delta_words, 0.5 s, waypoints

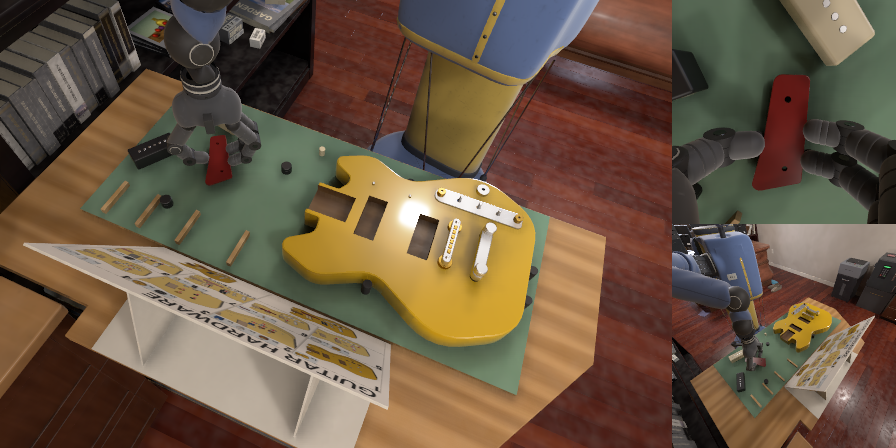R -174 690 563, 0 100 0, 97 0 23, 32, tips 0 -29 159, 15 26 160, -15 26 160. Base. Camera 716, 6 85 52, 100 -8 0

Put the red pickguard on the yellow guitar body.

R up 8 tipaway 0 close 15t500510496i500492497m500492497 B500500500
